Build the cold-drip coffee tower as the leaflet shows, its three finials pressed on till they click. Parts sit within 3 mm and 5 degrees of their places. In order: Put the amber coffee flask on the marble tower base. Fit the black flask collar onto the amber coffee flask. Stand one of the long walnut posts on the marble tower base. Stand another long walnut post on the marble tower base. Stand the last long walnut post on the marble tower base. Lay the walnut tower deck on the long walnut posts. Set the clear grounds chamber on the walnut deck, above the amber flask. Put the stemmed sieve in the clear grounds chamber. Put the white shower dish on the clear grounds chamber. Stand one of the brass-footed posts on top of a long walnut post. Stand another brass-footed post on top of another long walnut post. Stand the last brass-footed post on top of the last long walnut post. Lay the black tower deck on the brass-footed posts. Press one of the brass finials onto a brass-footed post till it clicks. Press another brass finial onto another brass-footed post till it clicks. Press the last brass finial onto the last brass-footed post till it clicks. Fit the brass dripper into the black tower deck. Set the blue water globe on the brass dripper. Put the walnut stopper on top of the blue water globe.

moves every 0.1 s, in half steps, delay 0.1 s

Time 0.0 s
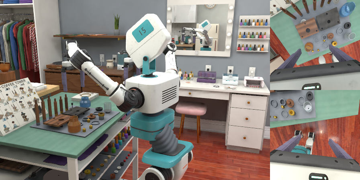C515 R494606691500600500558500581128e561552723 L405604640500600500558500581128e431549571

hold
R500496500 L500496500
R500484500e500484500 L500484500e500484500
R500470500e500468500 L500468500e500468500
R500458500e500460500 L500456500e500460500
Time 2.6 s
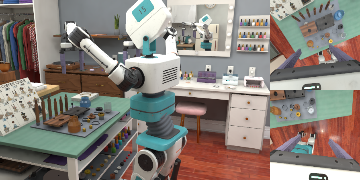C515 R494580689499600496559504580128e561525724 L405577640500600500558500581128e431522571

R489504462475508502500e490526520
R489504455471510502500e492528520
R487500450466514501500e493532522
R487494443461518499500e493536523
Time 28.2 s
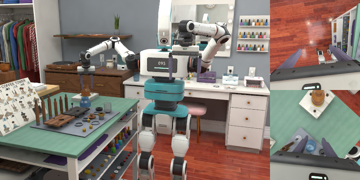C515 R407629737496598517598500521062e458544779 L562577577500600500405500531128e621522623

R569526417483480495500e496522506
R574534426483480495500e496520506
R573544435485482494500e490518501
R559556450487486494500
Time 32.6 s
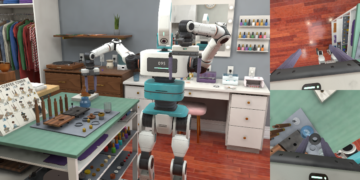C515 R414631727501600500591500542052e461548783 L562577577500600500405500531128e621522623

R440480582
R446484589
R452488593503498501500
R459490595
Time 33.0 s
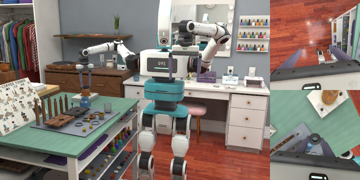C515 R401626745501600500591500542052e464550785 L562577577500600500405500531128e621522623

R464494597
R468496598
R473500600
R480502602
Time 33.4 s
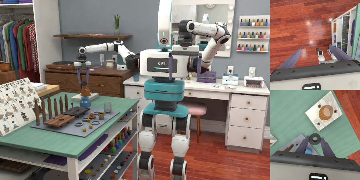C515 R394625764501600500590500543052e465552786 L562577577500600500405500531128e621522623

R487504602
R492506598
R495510589
R497514571503498501500
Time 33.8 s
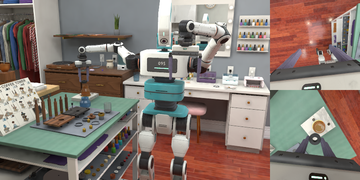C515 R390626789500600500590500543052e465555787 L562577577500600500405500531128e621522623

R499516553
R502516529
R500512513
R499508504
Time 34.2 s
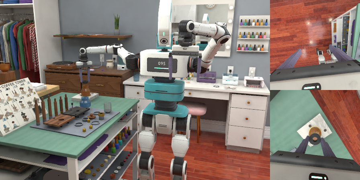C515 R390630799500600500590500544052e464558787 L562577577500600500405500531128e621522623

hold
hold
hold
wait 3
R499510498
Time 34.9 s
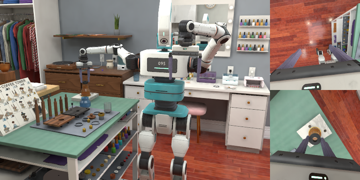C515 R390630799500600501590500544052e464559787 L562577577500600500405500531128e620522623

R501522497
R499524498
R500520500
R500516500
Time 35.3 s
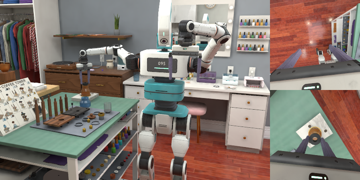C515 R390634799500600501590500544052e464560788 L562577577500600500405500531128e620522623

R500510500
R500504500
R500502500
hold
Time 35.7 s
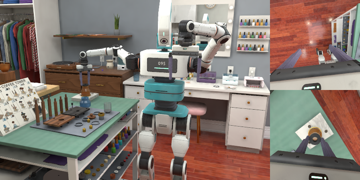C515 R390636799500600501590500544052e464562788 L562577577500600500405500531128e620522623

hold
R500500500500500500512
hold
hold
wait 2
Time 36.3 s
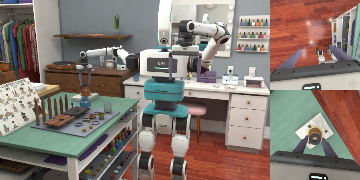C515 R390637799500600501590500544064e464562788 L562577577500600500405500531128e620522623

hold
Re499490498
Re493468492
Re488452485
Re486448479
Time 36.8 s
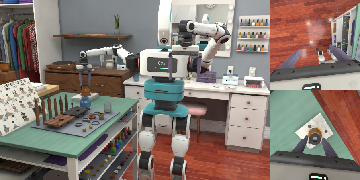C515 R390637799500600501590500544064e464558787 L562577577500600500405500531128e621522623

Re483450476
Re481454475
Re480458473
Re477462470
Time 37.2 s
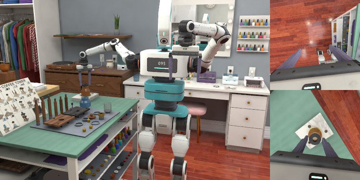C515 R390637799500600501590500544064e460547782 L562577577500600500405500531128e621522623

Re480470473
hold
hold
hold
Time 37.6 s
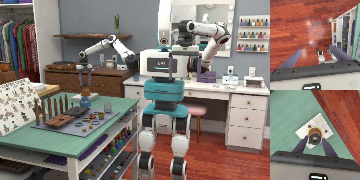C515 R390637799500600501590500544064e456541777 L562577577500600500405500531128e620522623

R500482500
R497464499
R490456491500496500500
R477456476500490500500
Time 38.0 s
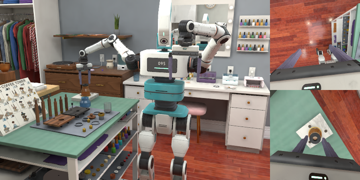C515 R390633799500600501590500544064e457540776 L562577577500600500405500531128e620522623

R456462454503480501500
R441468434503472501500e462490469
R436470425503470501500e456494464
R436474419501468502500e458498464
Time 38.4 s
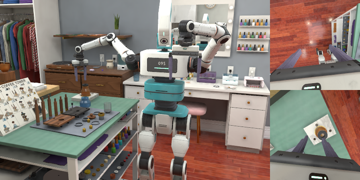C515 R383625791499600502584500554064e452537771 L562577577500600500405500531128e620522623

R439480415501468504500
R442482412501468504500
R448484410501468504500
R451484407501468504500
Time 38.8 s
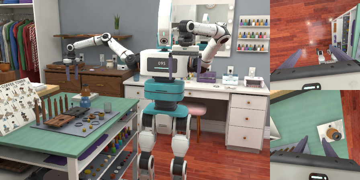C515 R369619773497600503569500572064e443537763 L562577577500600500405500531128e621522623

R454486404501468504500
R458488402501468504500e467506459
R461490401501468504500e468504456
R467490399501470504500e471508459
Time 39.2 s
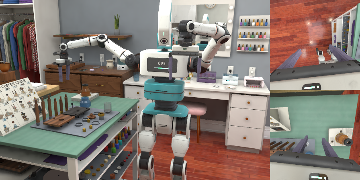C515 R358616749494600503546500589064e436538755 L562577577500600500405500531128e621522623

R471490398499470504500e472510461
R475490397499468504500e474510460
R479492395499468504500e475510458
R484494393499470504500e479508457
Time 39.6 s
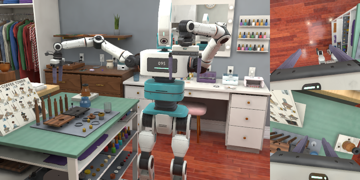C515 R351613726491600503523500597064e429541745 L562577577500600500405500531128e620522623

R488496392499470504500e480508454
R492498393499470503500e482508449
R497498393497470503500e485504450
R501500392498468505500e489500449
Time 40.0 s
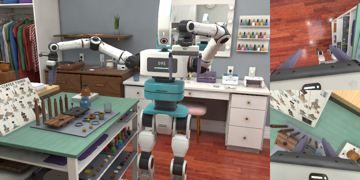C515 R349613705489599501503499600064e425542733 L562577577500600500405500531128e621522623

R505504392498470505500e492500448
R508508400497472503500e495500449
R508512419497476503500
R508516438497484503500
